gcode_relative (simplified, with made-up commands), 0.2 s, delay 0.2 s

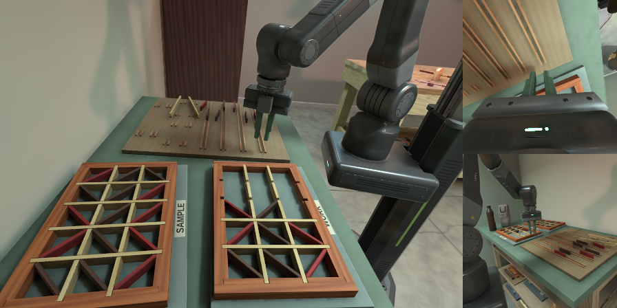R 400 206 74, 0 0 -100, -99 14 0, 16. Camera 388 796 368, 13 -84 -53, -98 -20 8

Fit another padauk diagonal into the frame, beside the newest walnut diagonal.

G91 G1 X7.7 Y-43.9 Z0.6 A0.0 B0.2 C4.0 S15.7
